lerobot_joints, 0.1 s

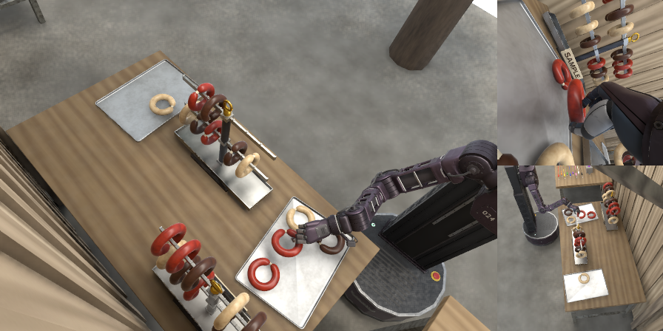R joints 7 25 8 108 -11 -66 7, 502 -409 64, 18 -52 -83, 92 -20 32, 12, tips 12 23 104, 13 57 105, 6 38 53, -8 35 48, -18 35 43. Torso joints 597. Base. Camera 979 -367 1158, -44 -26 -86, -68 73 12
{"j1.pos": 6.9, "j2.pos": 24.9, "j3.pos": 8.1, "j4.pos": 107.7, "j5.pos": -10.7, "j6.pos": -65.6, "j7.pos": 7.0, "grip.pos": 15, "thumb_x.pos": 11.6, "thumb_y.pos": 22.7, "thumb_z.pos": 104.0, "index_x.pos": 13.3, "index_y.pos": 57.1, "index_z.pos": 105.2, "middle_x.pos": 5.6, "middle_y.pos": 37.7, "middle_z.pos": 52.9, "ring_x.pos": -8.3, "ring_y.pos": 35.2, "ring_z.pos": 47.7, "little_x.pos": -18.3, "little_y.pos": 34.8, "little_z.pos": 43.1, "t1.pos": 597.2, "forward.pos": 0.0, "left.pos": 0.0, "turn_left.pos": 0.0}

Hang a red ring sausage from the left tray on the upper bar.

{"j1.pos": 1.2, "j2.pos": 27.7, "j3.pos": 15.5, "j4.pos": 113.7, "j5.pos": 2.6, "j6.pos": -56.4, "j7.pos": 8.7, "grip.pos": 0, "thumb_x.pos": 13.6, "thumb_y.pos": 35.7, "thumb_z.pos": 100.5, "index_x.pos": 14.3, "index_y.pos": 45.0, "index_z.pos": 101.7, "middle_x.pos": 5.7, "middle_y.pos": 37.2, "middle_z.pos": 53.3, "ring_x.pos": -8.4, "ring_y.pos": 35.1, "ring_z.pos": 47.8, "little_x.pos": -17.8, "little_y.pos": 34.0, "little_z.pos": 43.7, "t1.pos": 597.2, "forward.pos": -0.1, "left.pos": -0.2, "turn_left.pos": 0.0}
